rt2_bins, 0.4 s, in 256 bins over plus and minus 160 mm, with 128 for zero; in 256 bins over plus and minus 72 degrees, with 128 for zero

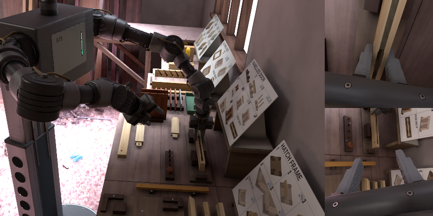R 512 -48 386, 29 73 -62, 61 36 71, 56. L 612 343 82, -1 1 -100, 94 35 0, 22. Base. Camera 878 -1045 1015, -28 83 -49, 93 36 7

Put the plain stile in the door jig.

0 128 128 128 128 128 128 124 129 128 111 130 129 129 255 128 128 128
